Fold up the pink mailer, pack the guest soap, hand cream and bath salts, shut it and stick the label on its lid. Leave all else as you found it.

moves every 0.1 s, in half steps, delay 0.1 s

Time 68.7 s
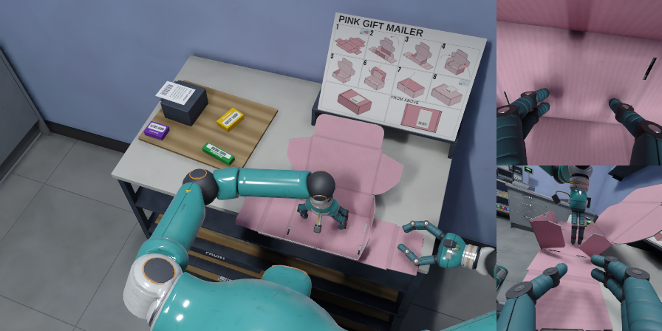C553 R582807406414519548535455582034t500474645i512525646m488525647e626741323 L530815433508598518404503528088t500553646i512448646m488448647e451760426

R483508411553494475500 Lt500499500
R489526430557496474500 Li500502501
R496544449559496473500
R502556462559496473500
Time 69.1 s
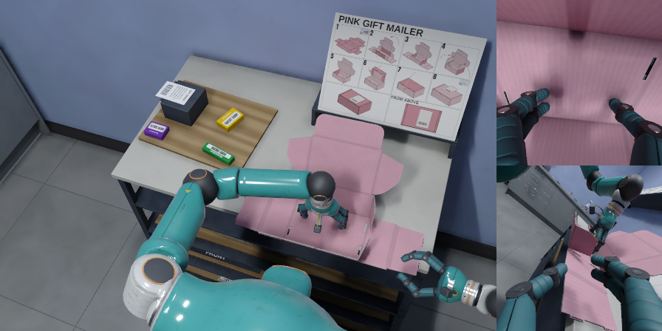C553 R579810387416515553521420556034t500474645i512525646m488525647e628743309 L530815433508598518404503528088t500553645i512448647m488448647e451760426

R502560468559496475500e494558493
R500562469559498475500e490562494
R498570480550500480500 Lt500499501
R496582495540502487500
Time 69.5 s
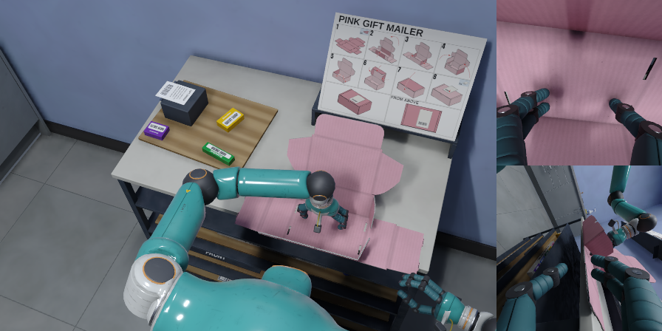C553 R579823380418506557503401516034t500474645i512525646m488525647e625758308 L530815433508598518404503528088t500553645i512448647m488448647e451760426

R501570527526502495500
R513540561
R515494560 Li500501501
R511452530
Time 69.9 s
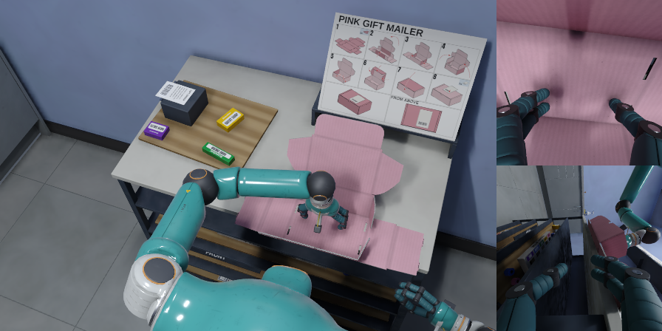C553 R580834388418500558500400500034t500474645i512525646m488525647e620770316 L530815433508598518404503528088t500553646i512448647m488448647e451760426

R505426511
R499420511500498500500e523434487
R493420519500492500500e517440501
R485418527500486500500m500501500e513446511 Lt500499500
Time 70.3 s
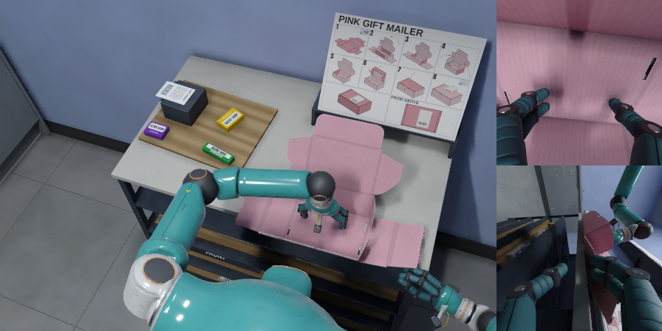C553 R581819391418500557499400500033t500474645i512525646m488524647e625757313 L530815433508598518404503528088t500553646i512448647m488448647e451760426

R474426534498472499500e506458536 Lt500499500
R465438539497454497500m500502500e495470570 Lt500500499i500500501
R462448556496460495500 Lt500501500
R462462573496480493500m500501500
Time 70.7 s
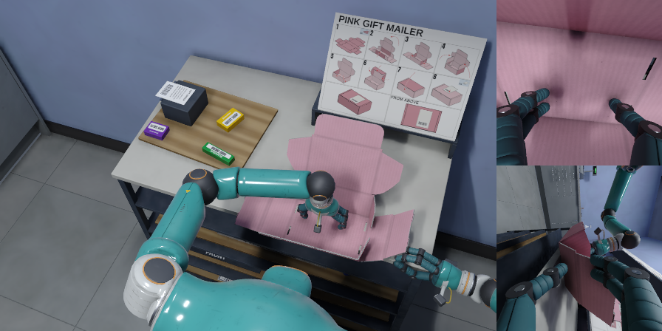C553 R574803398406503535497400501033t500474645i512524646m488524646e625749325 L530815433508598518404503528088t500553645i512448647m488448647e451760426

R455470571494498487500 Lt500500501
R445476563492508479500
R441482550493508475500
R445492534491506474500m500502500
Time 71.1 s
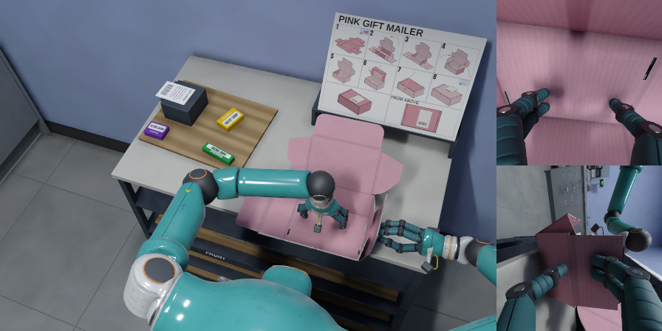C553 R563797412407516533485401505033t500474645i512525646m488524646e624743333 L530815433508598518404503528088t500553646i512448647m488448647e451760426

R464498519492504479500 Li500499500
Rm500500501
R499502502i500501501
Rm500499500 Lt500501500
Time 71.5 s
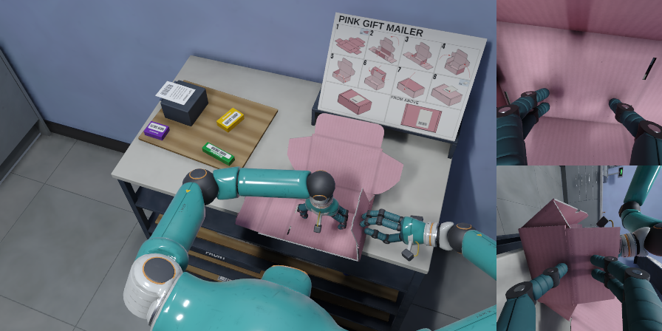C553 R557796415410528534474404510034t500474645i512525646m488526647e623739334 L530815433508598518404503528088t500553646i512448647m488448647e451760426

hold
hold
hold
R530500489501500502500t500496500i500504500m500504500
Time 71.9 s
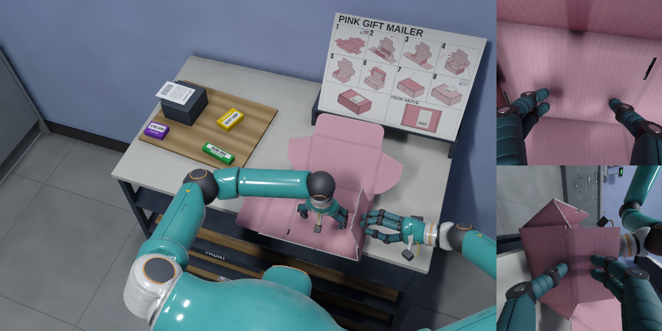C553 R557796415410527534474404510033t500474645i512525647m488525647e623739334 L530815433508598518404503528088t500553645i512448646m488448647e451760426

R562498478501500504500t500488500i500515500m500512500
R575504473501500504500t500480500i500526499m500520500
R573512473501500504500t500477500i500533498m500524500
R570520474i500529497e503506487
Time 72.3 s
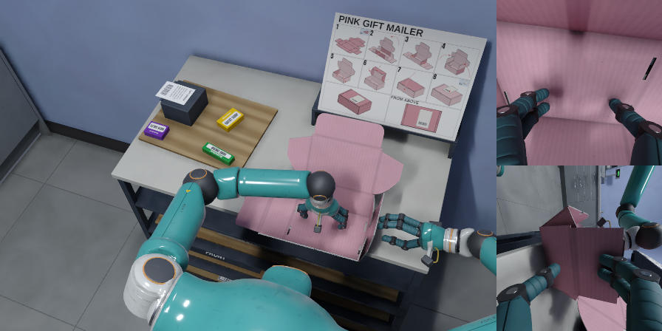C553 R572797410409525534477403509073t500455645i512548647m488543647e625739328 L530815433508598518404503528088t500553645i512448646m488448647e451760426

R568520475499500496500i500510499 L495514497
R560498477496502487500i500496501 L495502497
R552474477492504479500i500491501m500501500 L495488495
R545458477491504476500 L497470497
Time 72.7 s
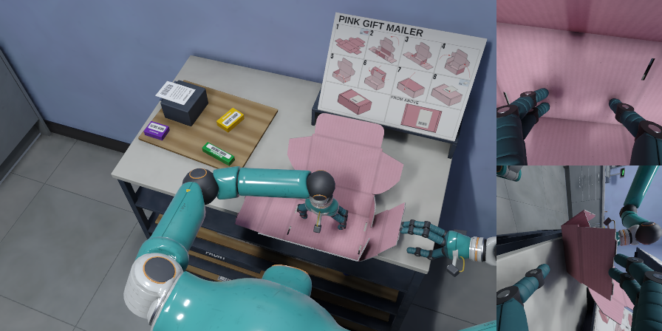C553 R586797405413533535469406512089t500447645i512555646m488552647e627734323 L530814433507598517404502528089t500554646i512447647m488448647e451759426

R540460478491504476500 L499460496
R523478487493502483500 L499478496
R508494498 L500496500
hold
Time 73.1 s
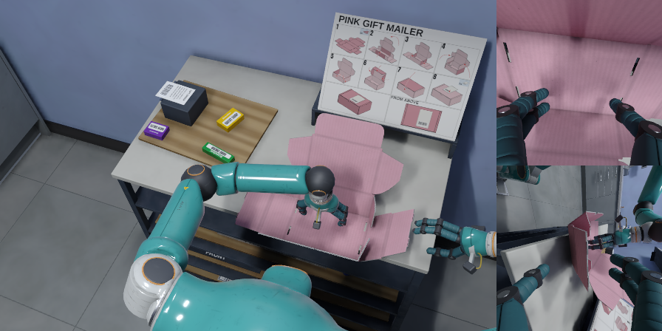C553 R591791402418546535457411516088t500447645i512553646m488552647e627726318 L530809432508598518404502528089t500554646i512447647m488448647e451757427

hold
R478480510492504477500 L462466504480484489500t500495500i500503500m500504500
R454460521485508454500 L424432509461468478500t500488500i500511500m500512500
R441446527483510447500 L404420512455462473500t500488500i500511500m500512500
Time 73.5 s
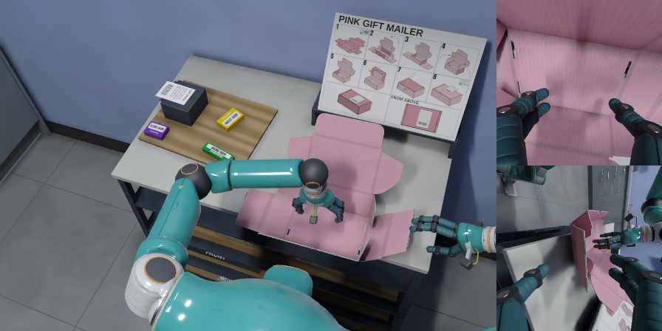C553 R587787404428560534444420522088t500447645i512553646m488552647e626718317 L522801433515599505402514515080t500549646i512451647m488452647e440756428

R439454527483512447500 L403428511455462473500i500511500m500512500
R431466536482512445500e459406561 L413440508453462474500t500496500i500512500m500512500
R425480542483510447500e437398594 L419460502454462476500t500497500i500512500m500512500
R434494537489508460500 L424488494456462475500t500493500i500512500m500512500
